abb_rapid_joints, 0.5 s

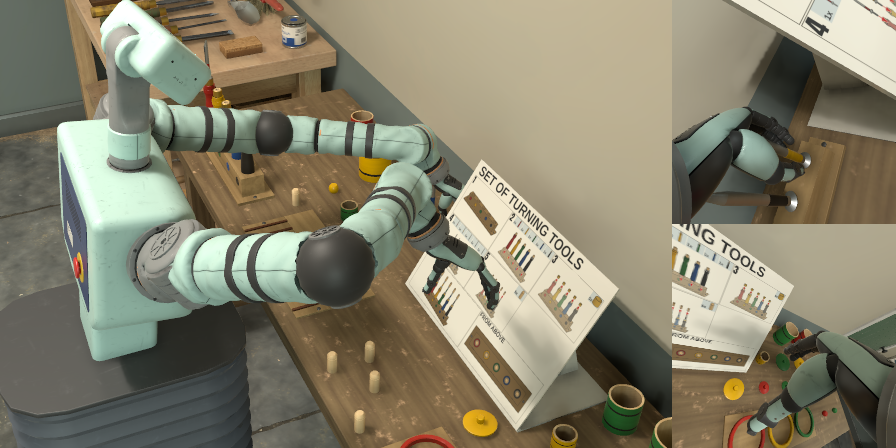R joints 133 89 -120 126 -134 92 -106, 463 -324 265, 0 0 -100, 78 -63 0, 81, tips 13 -10 103, 18 89 104, 3 90 105. L joints 77 22 -51 42 80 -60 14, 698 67 75, 0 0 -100, -84 54 0, 24, tips 13 -21 105, 20 -58 105, 5 -58 106. Torso joints 236. Base. Camera -127 -1209 1146, 32 75 -58, 92 -40 0
T_ROB_R: MoveAbsJ [133.1,88.6,-120.3,126.4,-134.1,92.2,-106.1], vmax, fine, tool0;
T_ROB_R: g_MoveTo 80.6;
T_ROB_R: Set_thumb [12.6,-10.4,103.3];
T_ROB_R: Set_index [17.8,89.0,104.3];
T_ROB_R: Set_middle [3.4,89.6,105.3];
T_ROB_L: MoveAbsJ [76.6,21.8,-50.5,42.3,80.3,-59.9,13.7], vmax, fine, tool0;
T_ROB_L: g_MoveTo 24.1;
T_ROB_L: Set_thumb [12.7,-21.0,104.9];
T_ROB_L: Set_index [20.2,-57.7,105.4];
T_ROB_L: Set_middle [5.4,-57.7,105.6];
Set_torso [236.3];
Set_base [0.0,0.0,0.0];

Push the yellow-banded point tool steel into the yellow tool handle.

T_ROB_R: Set_thumb [12.6,-10.3,103.3];
T_ROB_L: MoveAbsJ [76.5,21.9,-50.6,42.7,80.2,-60.0,14.0], vmax, fine, tool0;
T_ROB_L: g_MoveTo 11.5;
T_ROB_L: Set_thumb [12.7,-28.6,104.9];
T_ROB_L: Set_index [20.2,-51.5,105.4];
T_ROB_L: Set_middle [5.4,-50.5,105.6];
